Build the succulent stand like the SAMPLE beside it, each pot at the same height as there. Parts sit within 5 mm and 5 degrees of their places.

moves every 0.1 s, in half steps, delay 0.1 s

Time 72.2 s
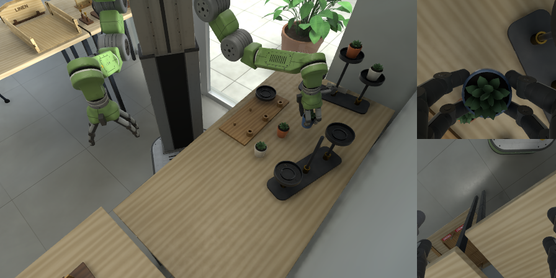C552 R418673394500600500598500522126t518426647i518574647m482574647r482426647e413637466 L594694427521598501505500400036t519526646i518475646m482477646r482524646e525645479

L427476420
L434478415
L440482409
L447486406
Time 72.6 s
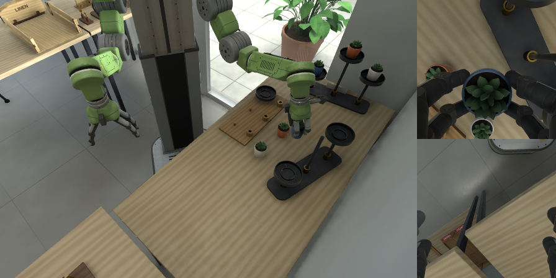C552 R418673394500600500598500522126t518426647i518574647m482574647r482426647e413637466 L579690410521598502505501400036t519526646i518475646m482477646r482524646e523643473

L452490403
L459496402
L466498403
L476504414
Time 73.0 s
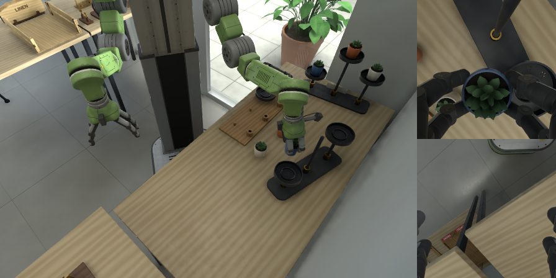C552 R418673394500600500598500522126t518426647i518574647m482574647r482426647e413637466 L570689389521598502505501400036t519526646i518475646m482477646r482524646e525639460

L484508427
L493512445
L498510463
L499506485
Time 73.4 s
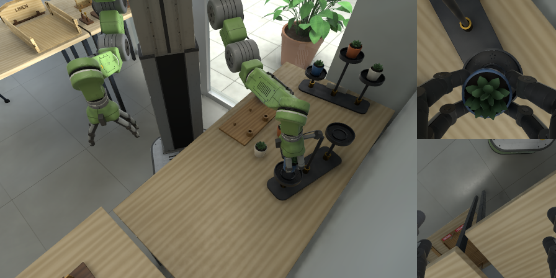C552 R417673394500600500598500522126t518426647i518574647m482574647r482426647e413637467 L567691375521598502505501400036t519526646i518475646m482477646r482524646e527634447

hold
hold
hold
hold
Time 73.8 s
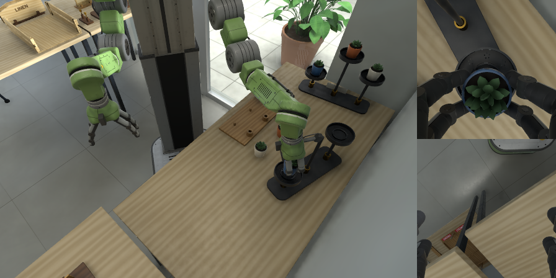C552 R417673394500600500598500522126t518426647i518574647m482574647r482426647e413637467 L567692374521598501505500400036t519526646i518475646m482477646r482524646e527634445

hold
L501500502
hold
L502498504
hold
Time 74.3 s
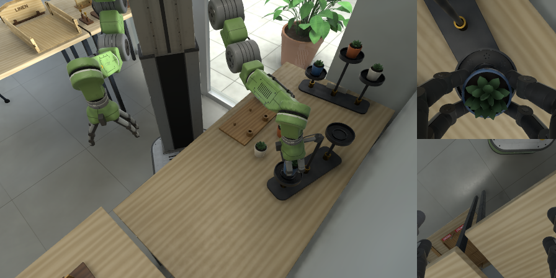C552 R418673394500600500598500522126t518426647i518574647m482574647r482426647e413637467 L567692373521598501505500400036t519526646i518475646m482477646r482524646e527634445

hold
L496506502
L495516503
L497520504i501521493m501517495r501482494
